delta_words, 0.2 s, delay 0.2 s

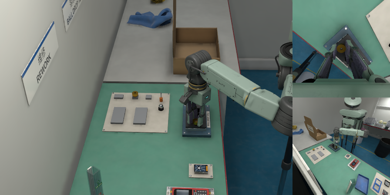R 146 1002 1248, 0 100 0, -70 0 71, 24. Base. Camera 1059, -2 58 81, 100 4 0

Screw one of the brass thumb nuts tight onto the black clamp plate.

R right 0 cw 56 close 4 B500500500
